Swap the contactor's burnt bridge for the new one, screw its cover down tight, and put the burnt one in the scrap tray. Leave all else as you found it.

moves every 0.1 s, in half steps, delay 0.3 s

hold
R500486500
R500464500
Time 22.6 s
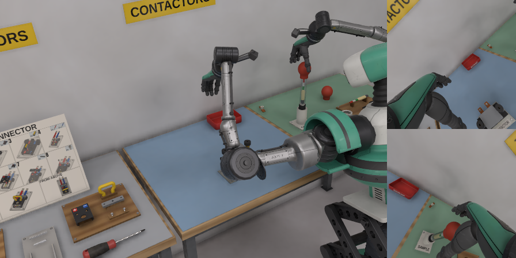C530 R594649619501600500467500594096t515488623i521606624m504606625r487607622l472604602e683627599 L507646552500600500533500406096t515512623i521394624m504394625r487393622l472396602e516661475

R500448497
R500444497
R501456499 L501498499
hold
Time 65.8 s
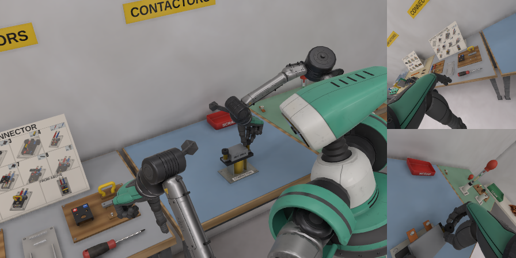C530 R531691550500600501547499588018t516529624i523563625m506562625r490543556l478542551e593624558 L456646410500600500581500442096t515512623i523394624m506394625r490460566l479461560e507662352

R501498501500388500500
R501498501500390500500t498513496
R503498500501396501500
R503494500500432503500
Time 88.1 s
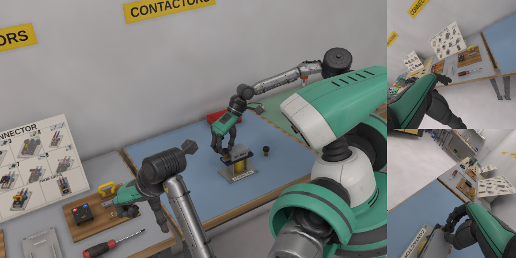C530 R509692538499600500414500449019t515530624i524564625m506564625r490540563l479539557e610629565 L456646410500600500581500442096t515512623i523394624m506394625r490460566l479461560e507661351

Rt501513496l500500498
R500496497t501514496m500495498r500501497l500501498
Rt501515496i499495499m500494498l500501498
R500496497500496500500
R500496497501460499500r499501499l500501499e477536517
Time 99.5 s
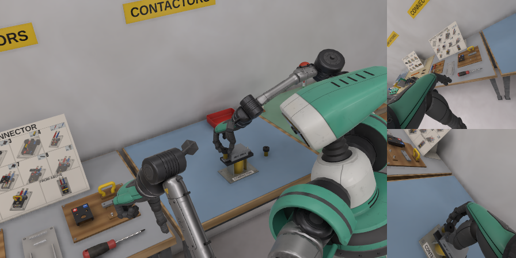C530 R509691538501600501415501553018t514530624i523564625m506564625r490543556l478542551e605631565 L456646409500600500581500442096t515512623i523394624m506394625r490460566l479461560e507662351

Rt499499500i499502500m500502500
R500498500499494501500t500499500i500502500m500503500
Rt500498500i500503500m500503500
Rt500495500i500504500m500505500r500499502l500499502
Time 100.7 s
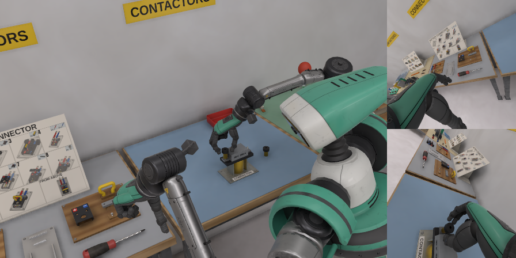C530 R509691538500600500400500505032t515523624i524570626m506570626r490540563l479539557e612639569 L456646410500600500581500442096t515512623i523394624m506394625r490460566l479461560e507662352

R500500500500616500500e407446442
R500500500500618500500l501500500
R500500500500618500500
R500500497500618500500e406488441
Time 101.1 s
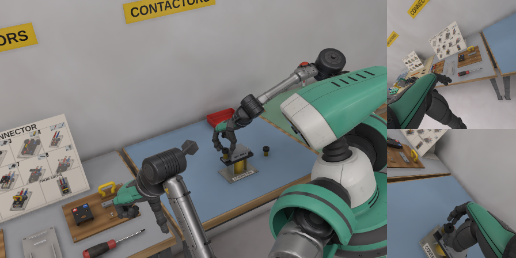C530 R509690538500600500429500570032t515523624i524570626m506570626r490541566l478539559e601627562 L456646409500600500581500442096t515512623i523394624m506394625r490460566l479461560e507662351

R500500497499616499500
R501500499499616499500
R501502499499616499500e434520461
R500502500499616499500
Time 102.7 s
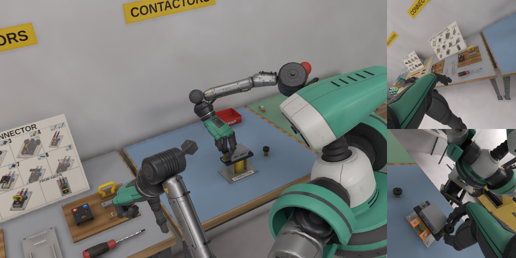C530 R509691538500600501569501428023t514526624i524564626m506565626r490541566l479539560e570632549 L456646410500600500581500442096t515512623i523394624m506394625r490460566l479461560e507661351

R503500500499490501500r500500497l501500497
R503500500500452500500t501513497i499494499r500500497
R503500497500414500500m500497499l501501498
R500500497501394499500r500500497l500500498e467496460
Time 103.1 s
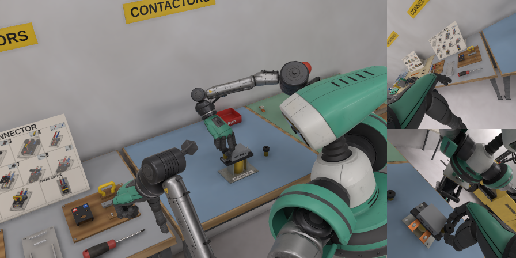C530 R509691538500600501565501424020t515528624i523563625m506562624r490541564l479539558e571632550 L456646410500600500581500442096t515512623i523394624m506394625r490460566l479461560e507661351

R501500499501390499500l500500498
R501500499503388500500r500501497l500500498
R501500499503388500500
R501500499501388499500r500501498l500501498e514472492
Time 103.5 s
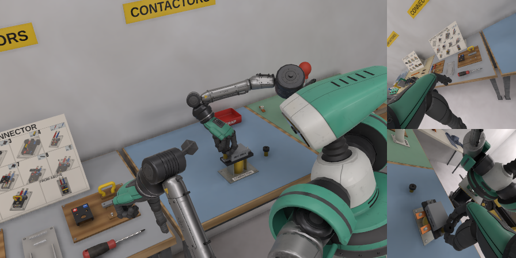C530 R509691538499600500592501462019t515528624i523563625m506562624r490541561l479540555e566632546 L456646410500600500581500442096t515512623i523394624m506394625r490460566l479461560e507661351

R500500500501388499500
R500500500501386499500
R500498500503386500500t499511497i499493497r500501499l500501499e546470519
R500498500503388500500
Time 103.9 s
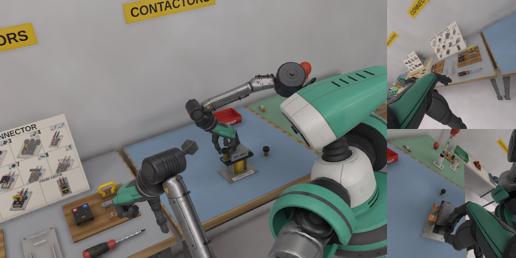C530 R509691538499600500594501535019t516529624i523563625m506562624r490541558l479540553e566628542 L456646410500600500581500442096t515512623i523394624m506394625r490460566l479461560e507661351

R499498499501390499500
R499498499501390499500e572488542
R501498499500390500500
R501498499500390500500
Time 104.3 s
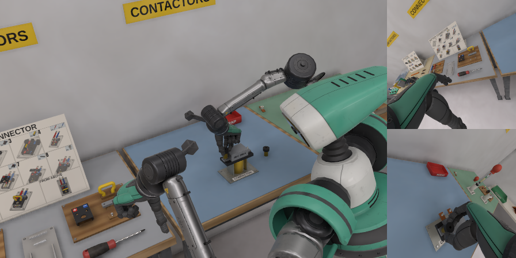C530 R509691538500600501542500591019t515529624i523564625m506562624r490542557l478542551e574623546 L456646410500600500581500442096t515512623i523394624m506394625r490460566l479461560e507662351

R500498500500392500500e590524555
R500498500501392501500
R501496499503400500500
R501492501501436501500
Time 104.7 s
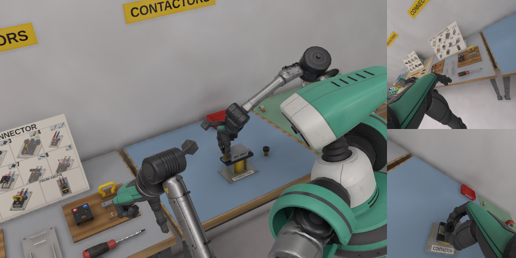C530 R509691538500600500468500595019t514530624i523564625m506563624r490542556l478542551e590623556 L456646410500600500581500442096t515512623i523394624m506394625r490460566l479461560e507661351

R501490501t503510497m500495498r499501499
hold
hold
hold
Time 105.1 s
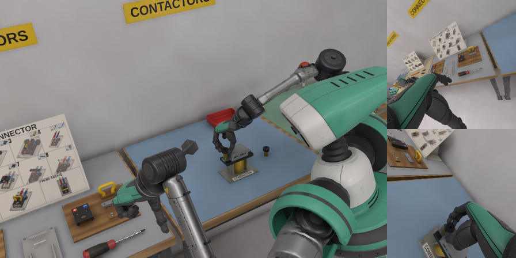C530 R509691538500600501418499557019t513530624i523564625m506563624r490542556l478542551e604630564 L456646410500600500581500442096t515512623i523394624m506394625r490460566l479461560e507662352

hold
hold
R500496500
R500484500
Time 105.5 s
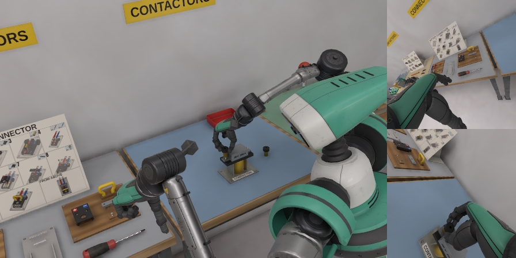C530 R509690538499600501417499555019t515529624i523564625m506563624r490543556l478542551e605630565 L456646410500600500581500442096t515512623i523394624m506394625r490460566l479461560e507662352

R497468503
R477454520e490504501
R453452540
R427474563
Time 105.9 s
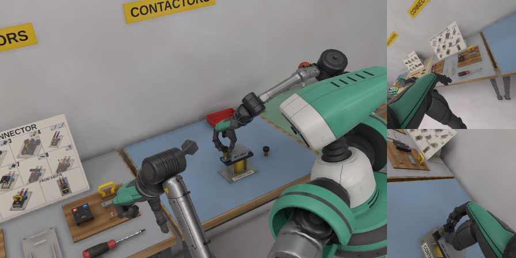C530 R509689538499600500417499556019t515529624i523564625m506563624r490543556l478542551e605630565 L456646410500600500581500442096t515512623i523394624m506394625r490460566l479461560e507662352

R414500575
R410526579500502500500
R416546574
R438576554e451530498
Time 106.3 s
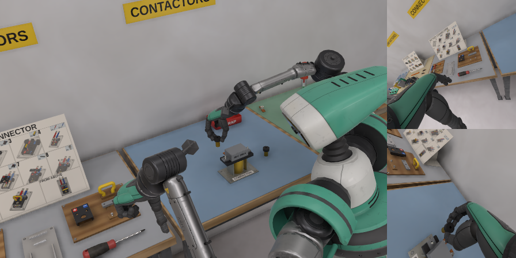C530 R501681545499600500417499556019t515529624i523564625m506563624r490543556l478542551e601630564 L456646410500600500581500442096t515512623i523394624m506394625r490460566l479461560e507662351

R463602533500502503500
R484612515
R496606504t501508498i500495499m500497499
R501576499t500503500i500498500m500499500
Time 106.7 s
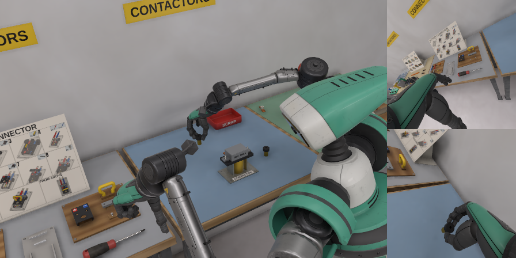C530 R485690559500600500417500556019t515529624i523564625m506563624r490543556l478542551e589636564 L456646410500600500581500442096t515512623i523394624m506394625r490460566l479461560e507662351

R501546499t500499500i500501500m500501500
R500520500t500499500i499501500m500501500
Rt500498500i500502500m500502500
Rt500498500i500503500m500503500
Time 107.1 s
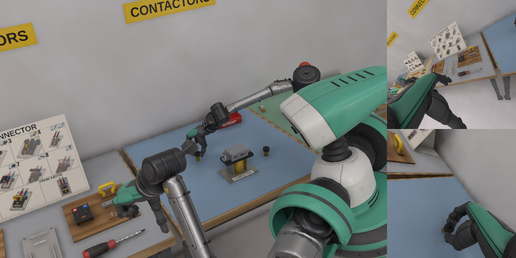C530 R483710561500600500418500557020t515529624i524564625m506563624r490543556l478542551e585643565 L456646410500600500581500442096t515512623i523394624m506394625r490460566l479461560e507661351

Rt500498500
Rm500503500r500499501l500499501
R503484500t500495500i500505500m500506501r500499502l500500503
R503458500500502500500t501490500i500511500m500511501r500498506l500499504
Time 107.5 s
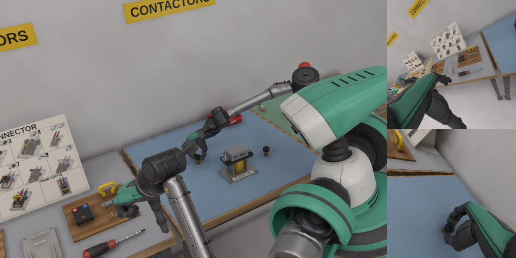C530 R483712561499600500418499557025t514526624i524566625m506565624r490543556l478542551e585644565 L456646410500600500581500442096t515512623i523394624m506394625r490460566l479461560e507661351

R504424499500508500500t501487501i500514501m500514501r500499504l501497504
R506398497500518500500t500490500i500510500r500499507l501498504e506452483
R524394488500526500500l501499504
R554408472500530500500t500498500r500499503
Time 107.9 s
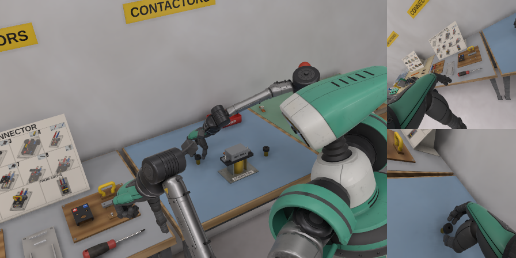C530 R483709561499600500418499557037t515521624i524573625m506573625r490542559l478541554e586643565 L456646410500600500581500442096t515512623i523394624m506394625r490460566l479461560e507661351

R584438460499530499500r500500501
R602468453500530497500r500500501
R612490449500530497500e558476502
R614498448501530499500e557478501
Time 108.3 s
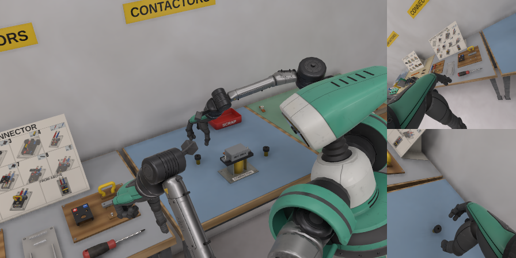C530 R488690559499600500428499569057t515511624i524583625m506583625r490540565l478539559e590634563 L456646409500600500581500442096t515512623i523394624m506394625r490460566l479461560e507661351

R602504453500528500500e548486501
R580514464499522499500e528500503
R551520478499514496500e513510507
R521514490
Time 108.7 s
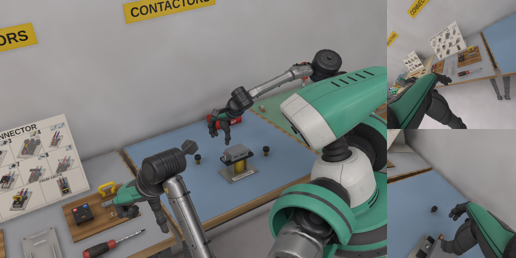C530 R509686549499600501444499583057t515511624i524583625m506583625r490540566l479539559e601629563 L456646410500600500581500442096t515512623i523394624m506394625r490460566l479461560e507662351

hold
hold
R501500499500500500500
hold
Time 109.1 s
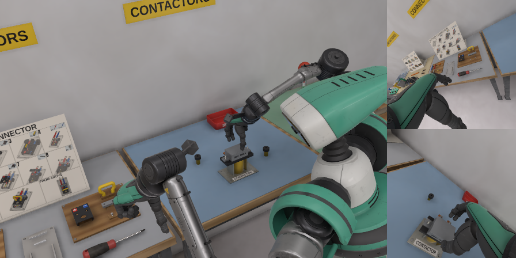C530 R520688544499600501453499588057t515511624i524583625m506583625r490540566l479539559e606629564 L456646410500600500581500442096t515512623i523394624m506394625r490460566l479461560e507661351

hold
R499518501
R499536501t500503500i500497500m500497500
R499544501t500508500i500495500m500492500
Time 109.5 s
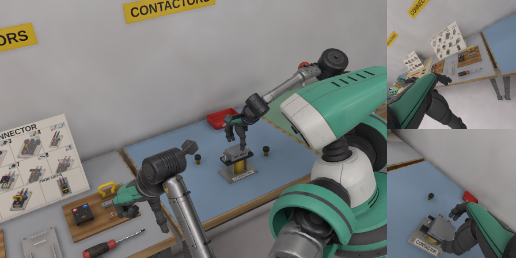C530 R520688544500600501453499588057t515511624i524583625m506583625r490540566l479539559e606629564 L456646410500600500581500442096t515512623i523394624m506394625r490460566l479461560e507661351

R499534501t500506500i500495500m500495500
R500518500t500504500i500495500m500495500
R500506500t500499500i500495500m500499500
Rt500500499i500501500
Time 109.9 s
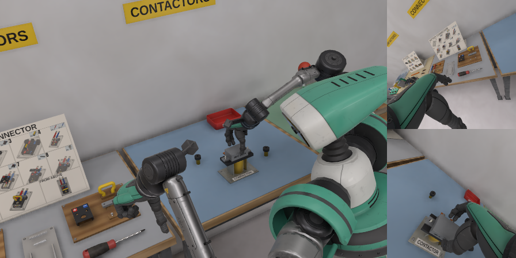C530 R520694544500600501453499588051t515514625i524580625m506579625r490540566l479539559e604631565 L456646410500600500581500442096t515512623i523394624m506394625r490460566l479461560e507661351

R500500500t500507499i500499500m500498499r500500499
Rt501513499i500497500m500495499r500500497l501501498
Rt501515498i499494499m500493498
Rt501513498i499493499r500500497l501500497
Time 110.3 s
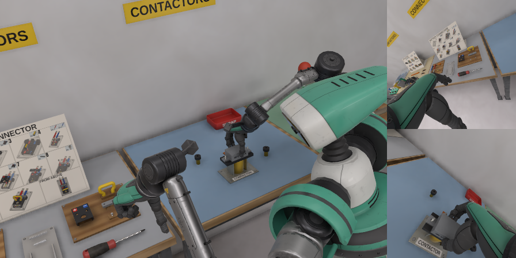C530 R520696544500600501453499588047t515515624i524577625m506576625r490540566l479539559e604632566 L456646410500600500581500442096t515512623i523394624m506394625r490460566l479461560e507661351

R499498501t501514498i499492499m500491498r500500497l501500498
Rl500500498
Rr500500497l500500498
Rl500500498
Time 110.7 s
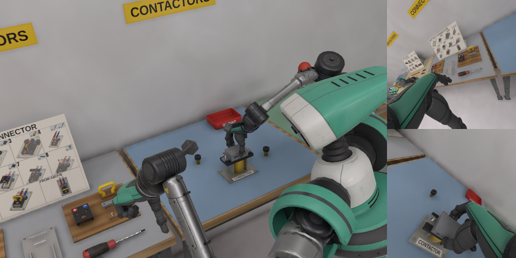C530 R520696544500600501453499588043t515518624i523576625m506576625r490540563l479539556e604632566 L456646410500600500581500442096t515512623i523394624m506394625r490460566l479461560e507661351

Rr500501497l500501498
hold
R500490500r500501498l500501498
R500476500
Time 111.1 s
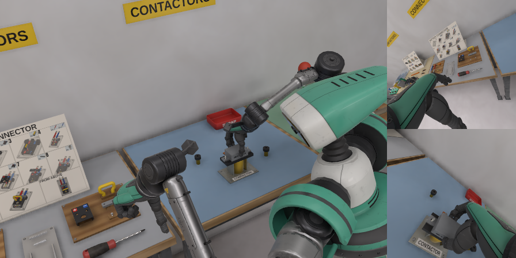C530 R520696544500600501453499588043t515517624i523575625m506575625r490540560l479540554e604632566 L456646410500600500581500442096t515512623i523394624m506394625r490460566l479461560e507661351

R500448500
R501418504r500501499l500501499
R504406527
R508420562e539510509
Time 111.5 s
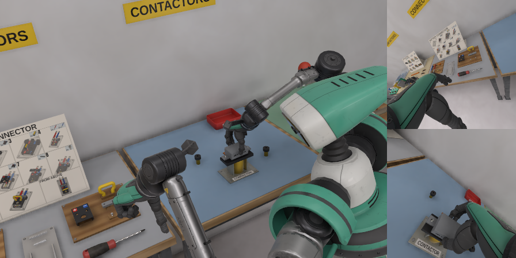C530 R520693544500600501453499588043t515517624i523575625m506575625r490541557l478541552e604631565 L456646410500600500581500442096t515512623i523394624m506394625r490460566l479461560e507661351

R511448598r499501499e546530519
R513476619e548538520
R512496627e545538518
R513508625e539536515
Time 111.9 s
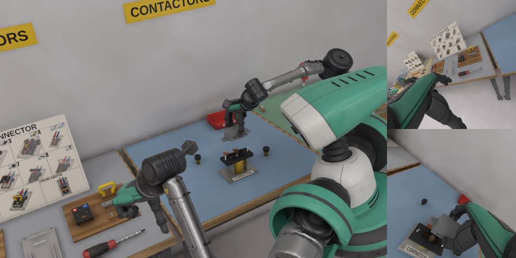C530 R520677552500600501453499588043t515517624i523575625m506575625r490542556l478542551e609630565 L456646409500600500581500442096t515512623i523394624m506394625r490460566l479461560e507661351

R511534609e532536513
R507570582e524540513
R504604550501500501500e515542513
R501620521e508538511
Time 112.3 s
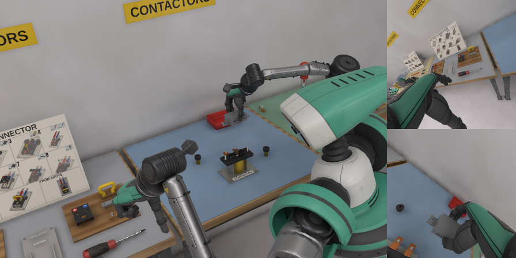C530 R523676577500600500453500588043t515517624i523575625m506575625r489543556l478542551e618637569 L456646410500600500581500442096t515512623i523394624m506394625r490460566l479461560e507662351

R499620504
R499614499
R500592497t501508499i500497499m500496499
R500562500t500501500i500499500m500499500
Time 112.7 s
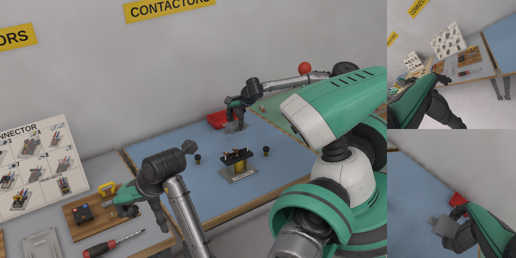C530 R524694586500600500453500588043t515517624i523575625m506575625r489543556l478542551e621645571 L456646410500600500581500442096t515512623i523394624m506394625r490460566l479461560e507662352

R500532500t500499500i500501500m500501500
Rt500499500i500502500m500502500
R501502499t500498500i500502500m500502500
Rt500497500i500503500m500503500
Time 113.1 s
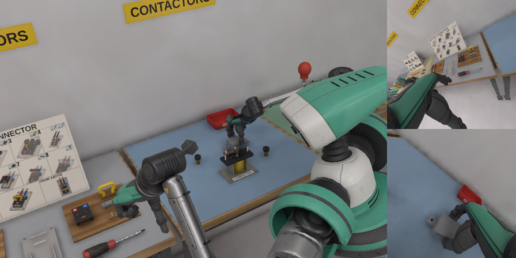C530 R523714586499600501453499588045t515516625i524576625m506576625r489543556l478542551e620650573 L456646410500600500581500442096t515512623i523394624m506394625r490460566l479461560e507661351

Rt500495500i500505500m500505500r500500503l500499503
Rr500499504
Rt500498500r500498507l501498505
R500494500l501499503 Lt500497501i500506501m500503500
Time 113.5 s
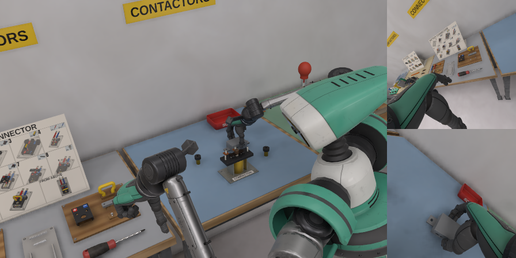C530 R524714586499600501453499588051t515513625i524579625m506579625r489543556l478542551e620651573 L456646410500600500581500442096t515512623i523394624m506394625r490460566l479461560e507661351

R500472500500502500500r500501503l500500503 Lt500492501i500511501m500508500
R504448504500504500500t500503500i500497500m500497500r500500503l501499504 Lt500488501i500514501m500512500
R518434530500516500500t500509500i500491500m500491500l501499503 Lt500488500i501512500m500512500
R532438561500528500500t500512500i500488500m500488500e517486495 Lt500489500i501511500m500512500
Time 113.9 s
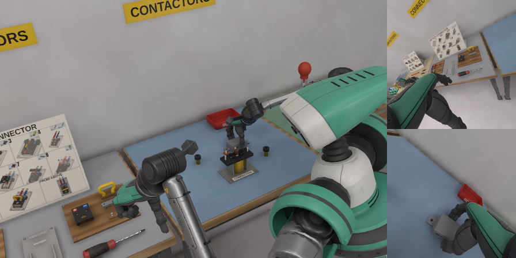C530 R524714586499600501453499588057t515510625i524583625m507582625r490541563l478540556e620651573 L456646410500600500581500442096t515511624i523399625m506396625r490460566l479461560e507661351

R544460588499536501500t500511500i500488500m500488500e518494496 Lt500488500i500510500m500512500
R551482601500538500500t500510500i500495500m500495500e520500497 Lt500493500i500504500m500506500
R557496607500538500500t500504500i500495500m500495500 Lt500495500i500503500m500505500
R557498607500538500500t500504500 Lt500496500i500502500
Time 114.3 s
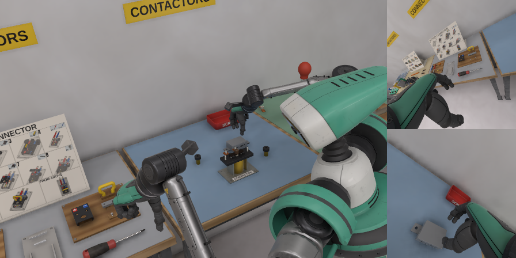C530 R528702593499600501465499594037t515520625i524572625m506572625r490541566l479539559e622649572 L456646409500600500581500442066t515495624i524415626m506412625r490460566l479461560e507662351

R557500607499538499500t500503499m500497499 Lt501482498i499510499m500509498r500500498l500499498
R555500608500538500500t500502500m500499500 Lt500499500i500501500m501501500r499500500l500499500
R555498608501538499500t500501500 Li500497500m501499500r500500501
R555500608501538499500e475496502 Lt499507501
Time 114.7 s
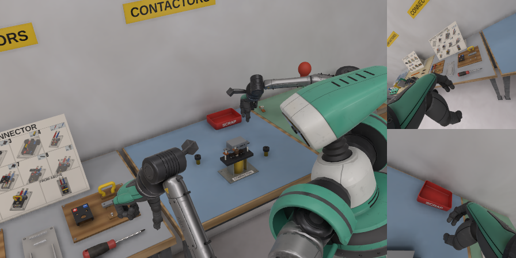C530 R539701615499600500491500600024t515527625i524566625m506566625r490541566l479539559e626650572 L456646410500600500581500442052t515487624i524420626m506419625r490460566l479461560e507661351

R554498607501536499500e465492504 Li500498500
R554500607500536500500
R552502605501536501500
R551510601501536501500
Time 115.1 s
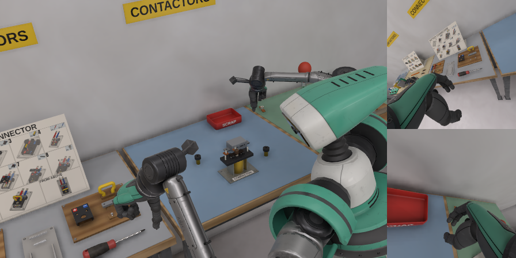C530 R550701637500600500517500599022t515528625i524566625m506565625r490541566l479539559e623650572 L456646410500600500581500442051t515486625i524420625m507420625r490460566l478461560e507662351

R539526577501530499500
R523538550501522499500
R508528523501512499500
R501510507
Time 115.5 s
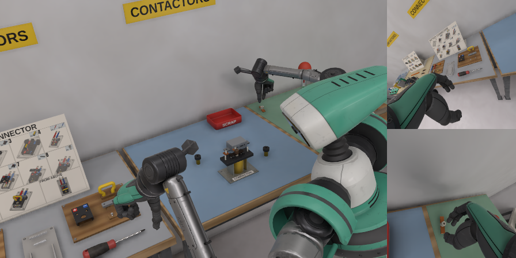C530 R561702657499600499541501591022t515528625i524566625m506565625r490541566l479539559e613651573 L456646410500600500581500442052t515486625i524420625m507419625r490460566l478460560e507661351

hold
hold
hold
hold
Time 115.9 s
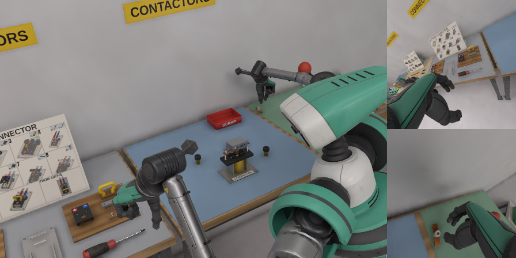C530 R563707662500600500548500588022t515528625i524566625m506565625r490541566l479539559e605654573 L456646410500600500581500442052t515486625i524420625m507419625r490460566l478460560e507661351

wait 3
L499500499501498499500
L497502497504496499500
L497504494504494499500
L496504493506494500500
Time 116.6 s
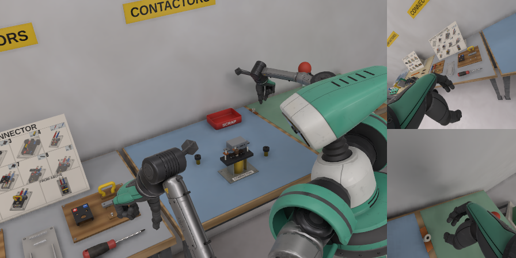C530 R562707661500600500547500588022t515528625i524566625m506565625r490541566l479539559e605654573 L456646410500600500581500442052t515486625i524420625m507419625r490460566l478460560e507661351

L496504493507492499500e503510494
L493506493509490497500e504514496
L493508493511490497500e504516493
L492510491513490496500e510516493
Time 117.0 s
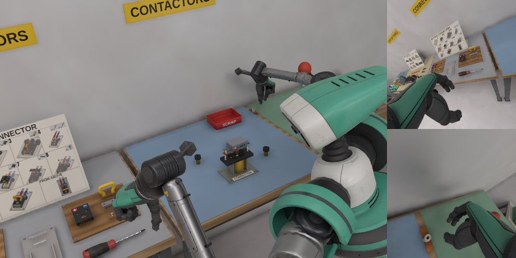C530 R562707661500600500547500588022t515528625i524566625m506565625r490541566l479539559e605654573 L455646409501600502583500444052t515486625i524420625m507419625r490460566l478460560e508662351

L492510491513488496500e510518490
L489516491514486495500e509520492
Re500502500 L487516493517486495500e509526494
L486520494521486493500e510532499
